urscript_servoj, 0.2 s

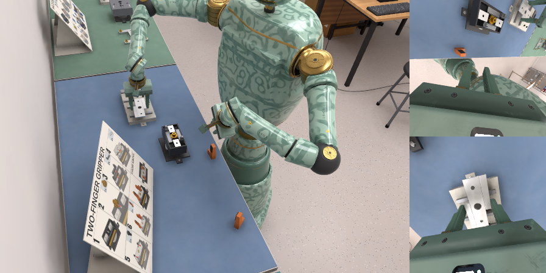R joints 86 59 -109 109 -126 78 -37, 412 -302 62, 1 1 -100, 93 -38 1, 56. L joints 64 49 -65 126 122 -89 -104, 328 92 202, -19 -53 -82, -28 -78 57, 25. Torso joints 396. Base. Camera 948 716 1040, -47 -52 -71, -78 62 7
servoj([1.5014, 1.0308, -1.9031, 1.8956, -2.1948, 1.3620, -0.6431]) # right
rq_move(125) # right
servoj([1.1166, 0.8637, -1.1426, 2.1960, 2.1331, -1.5467, -1.8120]) # left
rq_move(196) # left
set_torso([0.396])
set_base([0.000, 0.000, 0.0000])

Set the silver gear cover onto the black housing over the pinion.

servoj([1.5741, 1.0262, -1.8826, 1.9613, -2.1821, 1.4583, -0.6329]) # right
rq_move(148) # right
servoj([1.1160, 0.8646, -1.1422, 2.1959, 2.1332, -1.5464, -1.8132]) # left
set_base([0.000, 0.000, -0.0003])
